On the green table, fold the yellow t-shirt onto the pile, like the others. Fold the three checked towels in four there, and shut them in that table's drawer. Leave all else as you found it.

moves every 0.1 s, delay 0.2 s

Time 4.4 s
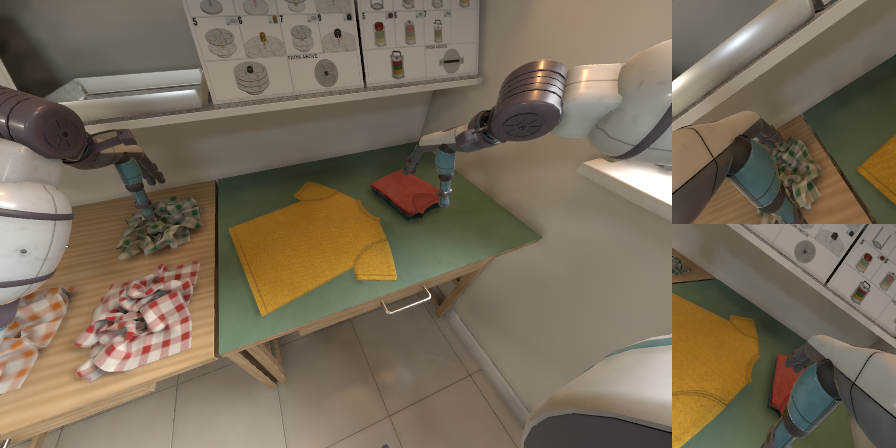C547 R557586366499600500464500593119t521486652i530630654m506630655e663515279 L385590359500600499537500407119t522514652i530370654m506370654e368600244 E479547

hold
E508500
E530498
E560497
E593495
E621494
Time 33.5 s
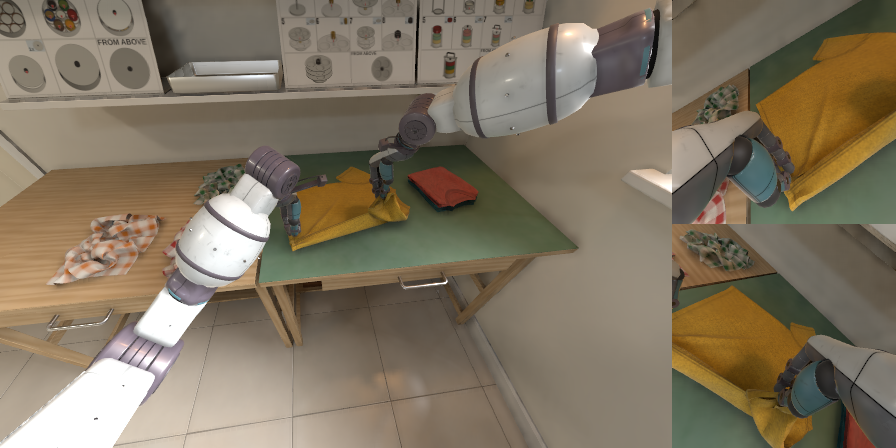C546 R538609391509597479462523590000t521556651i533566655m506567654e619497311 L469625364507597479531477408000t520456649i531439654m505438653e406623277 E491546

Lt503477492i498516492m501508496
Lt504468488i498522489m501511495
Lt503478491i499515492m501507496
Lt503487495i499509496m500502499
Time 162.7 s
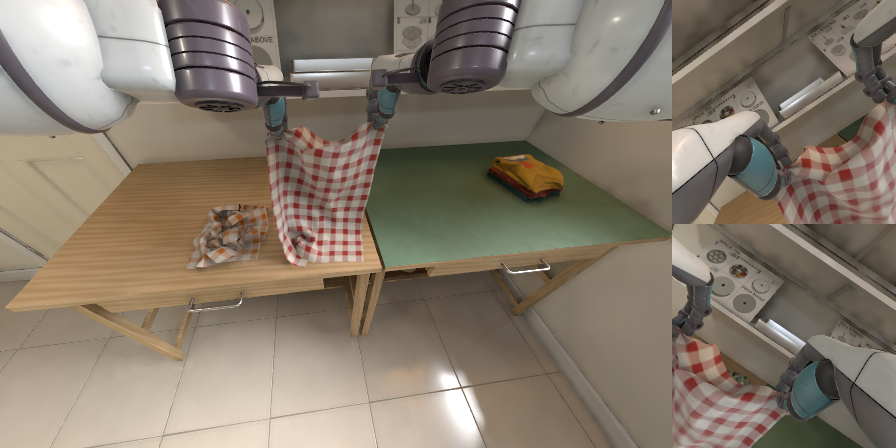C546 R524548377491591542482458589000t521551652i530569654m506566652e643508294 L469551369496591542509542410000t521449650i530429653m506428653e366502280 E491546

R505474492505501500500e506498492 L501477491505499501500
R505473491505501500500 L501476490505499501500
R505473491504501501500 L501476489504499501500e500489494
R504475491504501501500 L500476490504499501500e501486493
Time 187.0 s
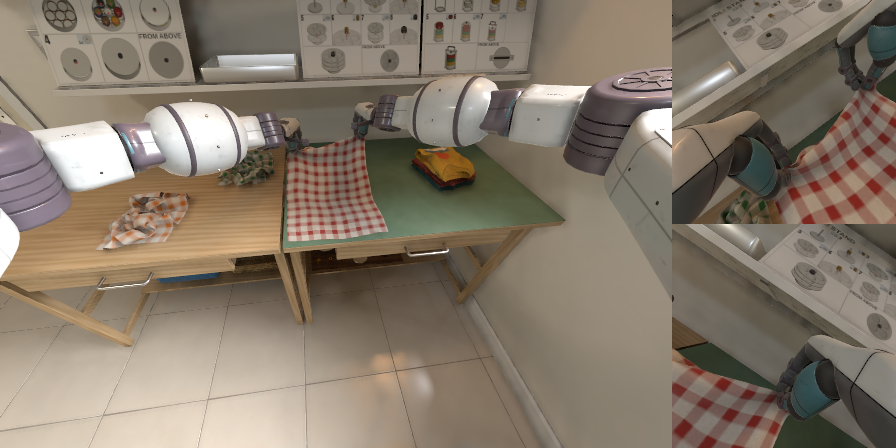C546 R524594463491589545483454587000t521551652i530568654m506566652e604533328 L462602445503590543495543410000t521449650i530430653m506427653e391541307 E491546

R501497481498499499500 L500495487
R501497479498499499500 L501494486
R502496478498500500500 L501495484499499500500
R501496476498500500500 L501495483e491493494
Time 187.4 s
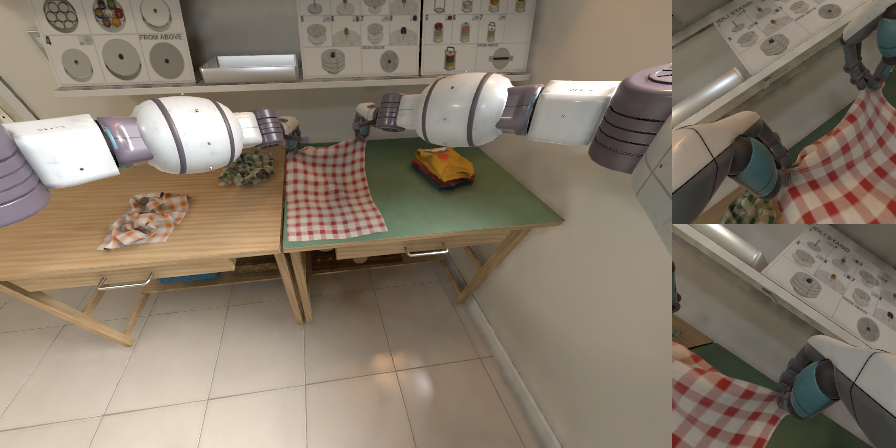C546 R525592455491590544482455588000t521551652i530568654m506566652e610530325 L462599439502591542496542409000t521449650i530430653m506427653e387538306 E491546

R502498475 L501497482499499500500
R502500473 L501499480499499500500
R503500473 L502501478
R502501471e518503488 L502502477500499500500e489500492
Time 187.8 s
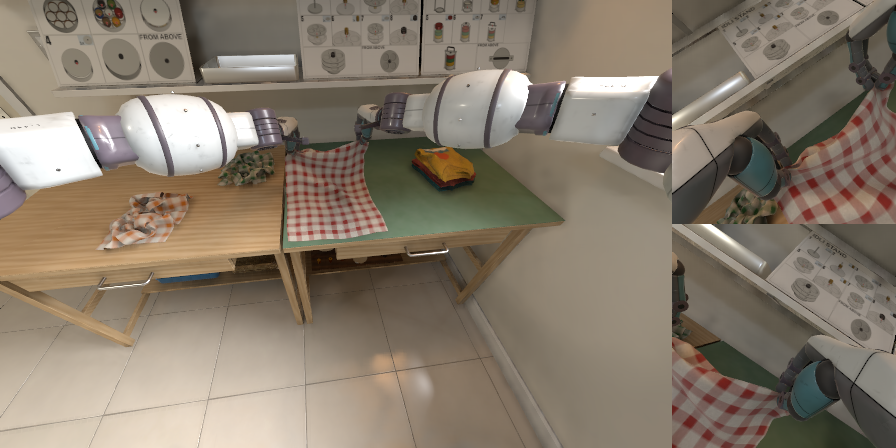C546 R525591444491590542482457589000t521551652i530568654m506566652e617528321 L463597432501591541497541409000t521449650i530430653m506427653e383536303 E491546

R503503470e517505488 L502503475500498500500e489501492
R504505469 L502504474500498500500e488502491
R504506469 L503506473500498500500e491503493
R504507469 L503506474501498501500e490504492
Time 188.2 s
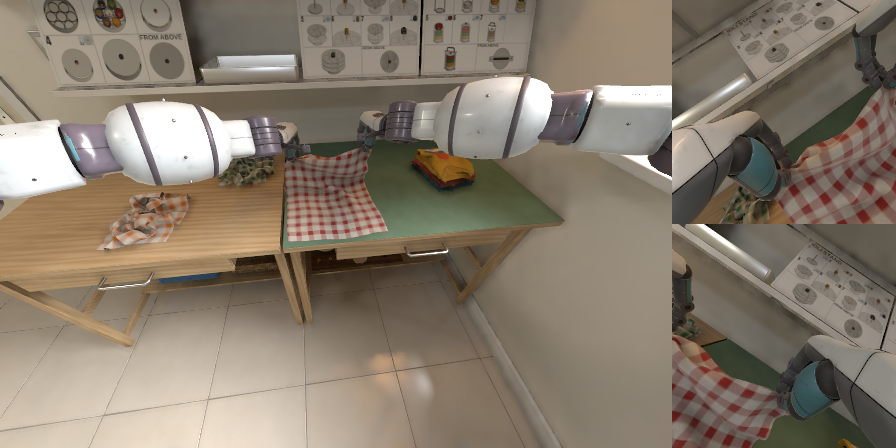C546 R526592431492590542482457589000t521551652i530568654m506566652e625529316 L463598422500591541499541409000t521449650i530430653m506427653e378537299 E491546

R503508469500500500500e514498489 L504508474e490506492
R504512469501500500500e512495490 L504512474501499500500e493508494
R504513471 L503513475502499500500e492509493
R504516471502501501500e511505490 L504515475502499500500e495512495
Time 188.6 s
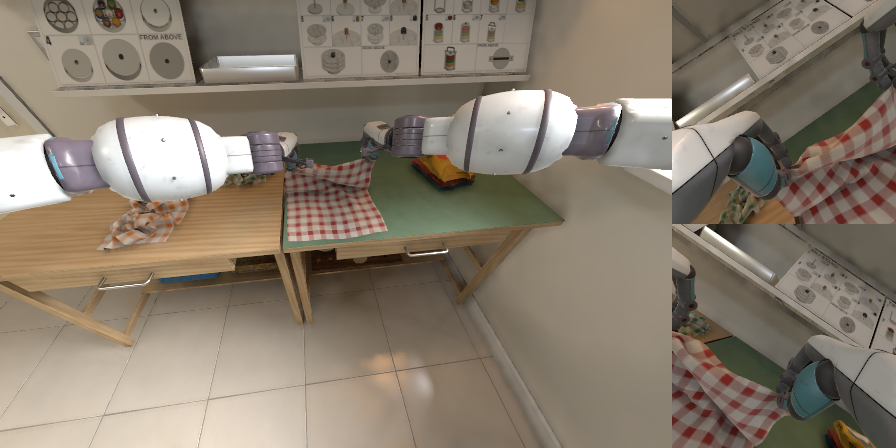C546 R528595418491590542482457589000t521551652i530568654m506566652e632530310 L465600410499590543501543410000t521449650i530430653m506427653e374539296 E491546

R504519472503501501500e509503492 L504517476502498500500e495514495
R504520473503500501500e508504493 L503518477503499500500e496515495
R503520475502500500500e506504494 L503518478503499500500e497514496
R503519476502501500500e505501496 L503518480502499500500
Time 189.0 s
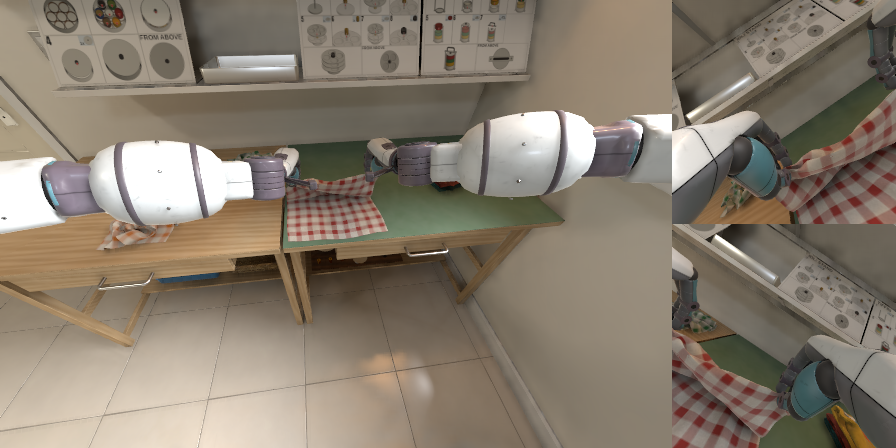C546 R530602405491589546483454587000t521551652i530568654m506566652e637531306 L466607399498589546503546411000t521449650i530430653m506427653e371544293 E491546

R503518478503501501500e503505497 L503516482502500501500
R503519480e502504498 L502517483502500501500
R503520482502501500500e500500501 L502516484503500500500
R502518484502501500500e498503502 L502516485
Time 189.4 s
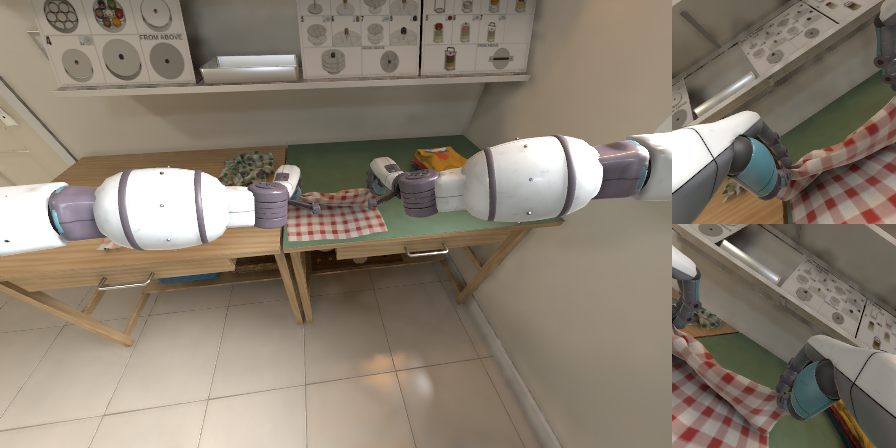C546 R531610395491586550484449585000t521551652i530568654m506566652e640533304 L468614391498587550504550413000t521449650i530430653m506427653e369550291 E491546

R501518485502501500500e497504503 L502516487502500500500
R501517486502501501500e495499505 L502514489502500500500
R502518487502501501500e495502505 L502516488502500500500
R502517488502501500500e496501505 L501515490502500501500
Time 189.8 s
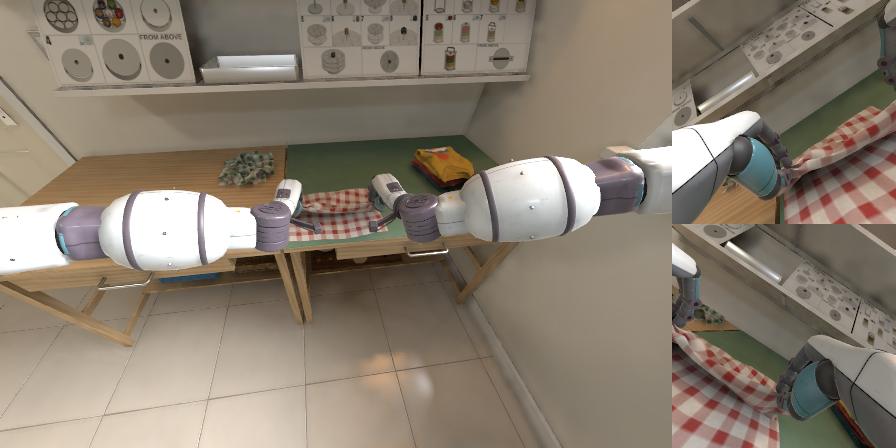C546 R532618388491585553486447583000t521551652i530568654m506566652e639534304 L469620384498585553504553415000t521449650i530430653m506427653e368555289 E491546

R502517488e491502507 L501515490502500501500
R501516490502501500500e492504507 L501513491502500500500
R501516490 L501514491502500500500
R501510494501501500500 L501508495
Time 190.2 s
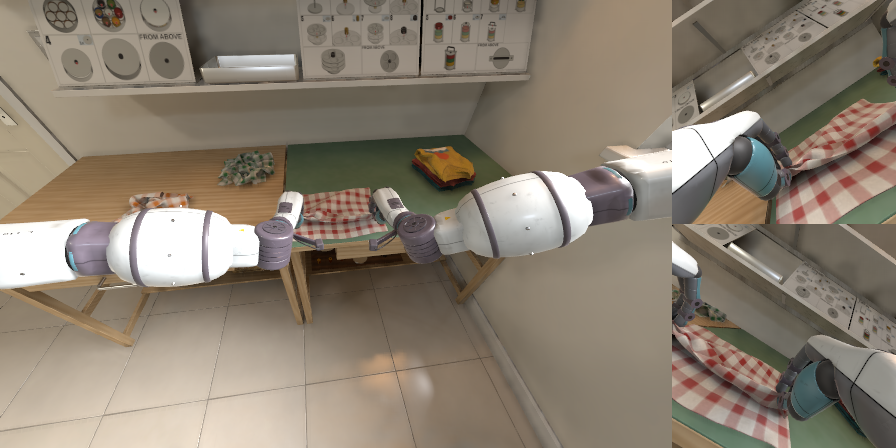C546 R533625382491583555487444582000t521551652i530568654m506566652e637534306 L469626380497583556503556417000t521449650i530430653m506427653e368560288 E491546

hold
hold
hold
Rt502509497
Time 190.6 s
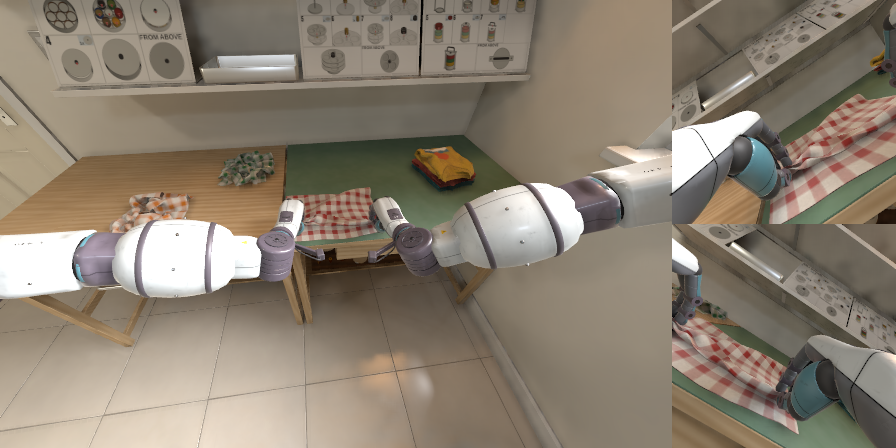C546 R534629380492582557488443581000t521551652i530568654m506566652e635537308 L469630377497582557503557418000t521449650i530430653m506427653e368564287 E491546

R500499499t502505498i500494498m500500501 L500500499t501493498i499506498
R500499498t501497500i500501499m500505501 L500499498t501496499i499504499m500501500
R500499498t501494501i500502500m500505501 L500499498t501497500
Rt501490502i500507501m500508502 L501499498t501500500i500501499m500500501
R500499499t501492502i500505501m500503501 L501500498500500499500t501505502i500498501m500498501
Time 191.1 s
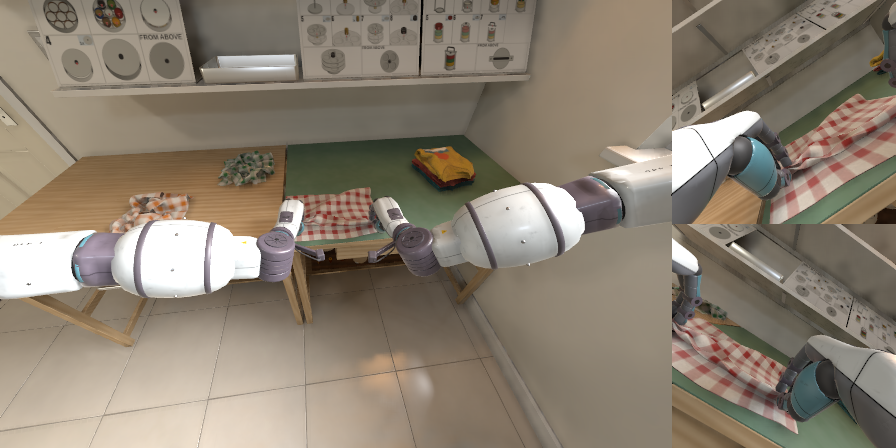C546 R534629379492582557488443581000t521550652i530569654m506568653e635537308 L469630377497582557503557418001t521450651i530430654m506427653e368564287 E491546

R501499498t500493501i500506501m500505501 L500500499t500512502i500492501m500494501
Rt500499500i500501500m500501500 L500500499t500509502i500495501m500498500
R500499499t500497500i500503500m500504500 L500499498t500509501i500494500m500496500
R500499499t500494500i500506500m500506500 Lt500508500i500494500m500495500
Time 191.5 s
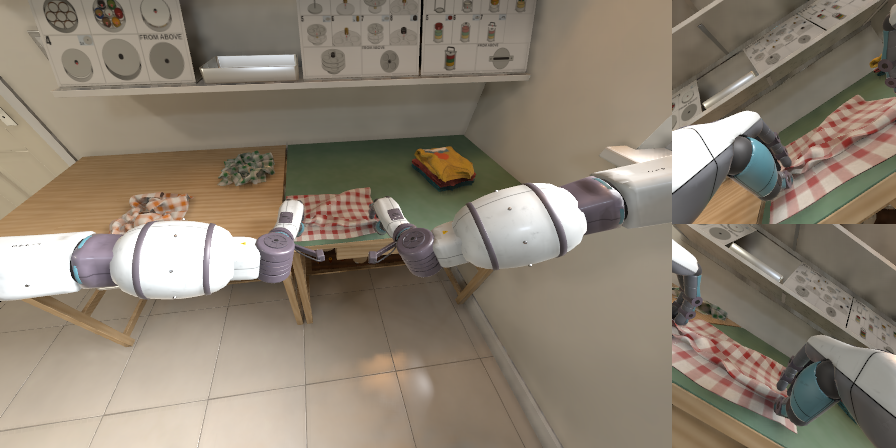C546 R534629379492582557488443581014t522541653i530575655m506574655e636537307 L470630376498582557504557418012t521457653i530426654m506424654e368564287 E491546

Rm500507500 Lt500509500
Rt500495500 Lt500509500
Lt500508501
Lt500508501
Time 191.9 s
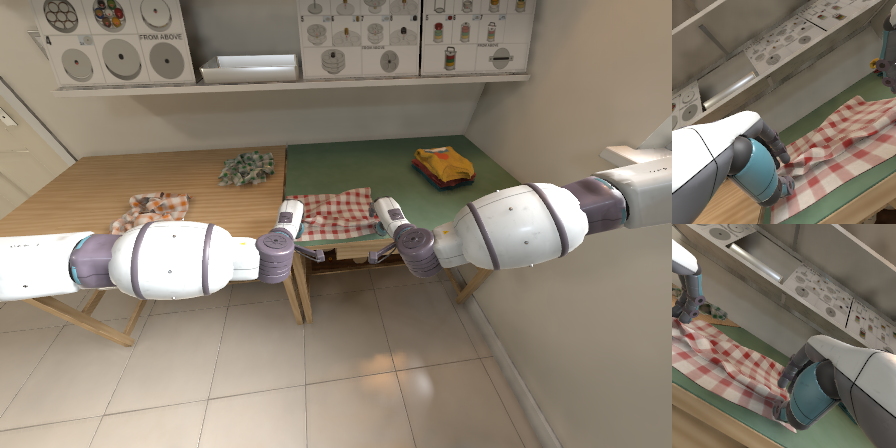C546 R534628378492582557488443581025t521535653i530581655m506581655e636537307 L470629376498582557504557418023t522462652i530419654m506419654e368564287 E491546

Lt500508502
L501501499500500500500t500508502
Lt500509502
L500502499500500500500
hold
Lt500509502
hold
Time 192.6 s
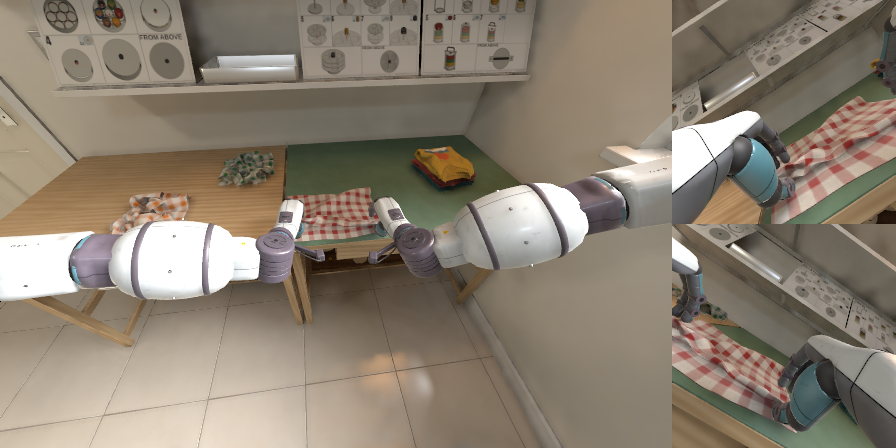C546 R534628378492582557488443581027t521535653i530581655m506582655e636537307 L470629376498582558504558418026t522465653i530418654m506418654e368564287 E491546

Lt499509502
R499500502498500500500 L500502501497500500500
R497499505494500499500 L500501504494500500500t499510501
R496498507491499498500 L500500507492500500500
R496497507491499498500 L500499508491500500500e502486506
R496497506491500499500 L500499507490500500500e502485506
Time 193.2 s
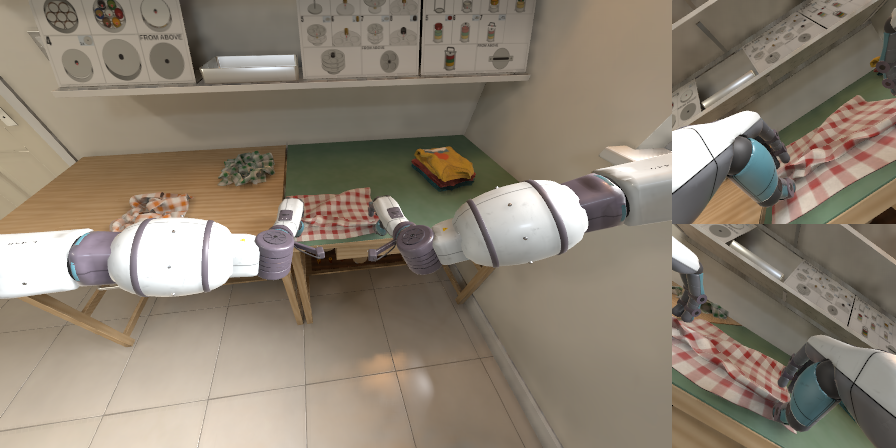C546 R533628379492584553488446583027t521534653i530581655m506582655e635535308 L470629377498584554504554416027t521466653i530418654m506418654e368563287 E491546

R495497506490500499500 L500499506490500499500t500504501e503485506
R495498506489500498500 L500498506489500499500t500503501
R496498505489500498500 L499498506489500500500t500501500
R496498504488500498500 L500498505489500500500t500497500
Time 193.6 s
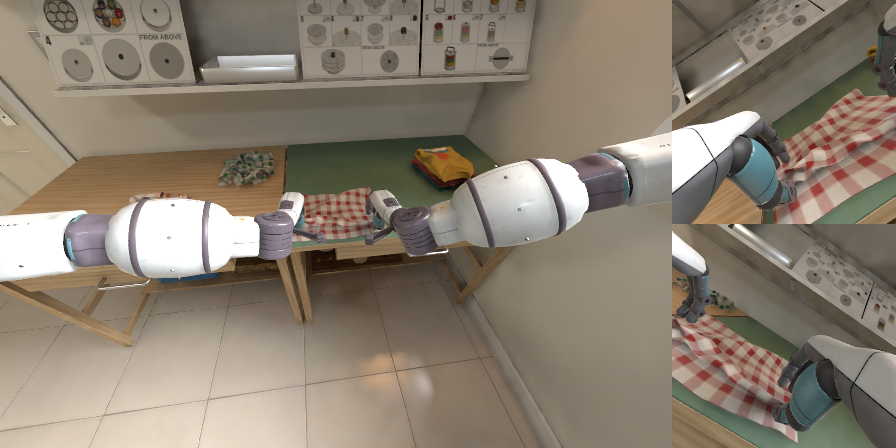C546 R532628381493590543487456589027t521534653i530581655m506582655e633529309 L470629379498590544504544410032t521471654i530418654m506418654e369557290 E491546

R497499503488500498500 L500498504488500499500t500494499
R497500503487500497500 L500498504486500499500t500494499
R496502502485500497500 L500501503485500499500e507482508
R496503501483500497500 L500502501484500499500
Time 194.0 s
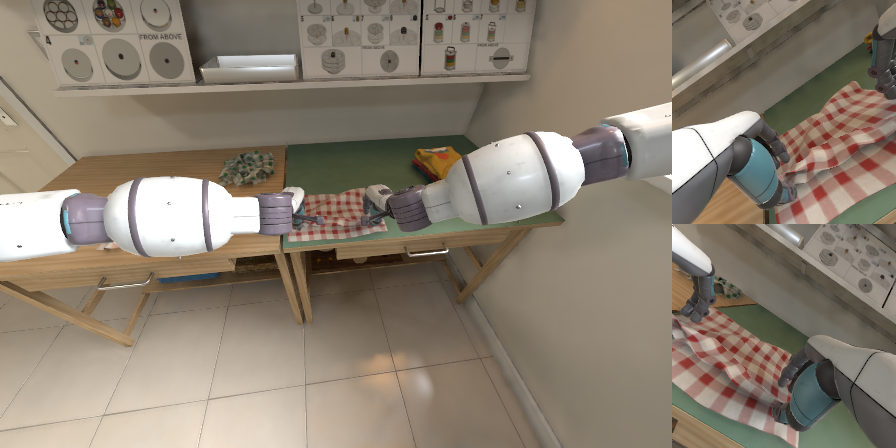C546 R530627382496597525486475596027t521534653i530581655m506582655e629521311 L470628380499597526505526404032t521470654i530418654m506418654e370551292 E491546

R497504499482500497500e478478509 L500504500483500499500t500499500
R498504497484500497500e484488507 L501504499484500499500
R498503496488500498500e492495504 L501504497488500500500
R500502494493500499500e496499502 L502501494493500500500
